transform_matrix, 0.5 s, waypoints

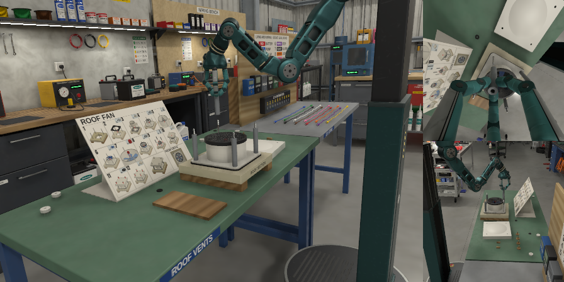R 446 283 1097, 1 -1 -100, -100 -3 -1, 11, tips 0 -14 152, 11 7 151, -12 7 151. Base. Camera -268 1293 1233, 58 -77 -26, -81 -58 -6
matrix: 0.035 -0.999 0.005 0.446 -0.999 -0.035 -0.009 0.283 0.009 -0.005 -1.000 1.097; gripper: 0.011; thumb: 0.000 -0.014 0.152; index: 0.011 0.007 0.151; middle: -0.012 0.007 0.151
base: 0.000 0.000 0.000

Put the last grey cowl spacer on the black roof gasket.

matrix: 0.042 -0.999 0.002 0.444 -0.999 -0.042 -0.003 0.288 0.004 -0.002 -1.000 1.086; gripper: 0.000; thumb: 0.000 0.001 0.143; index: -0.008 -0.004 0.139; middle: 0.007 -0.004 0.139
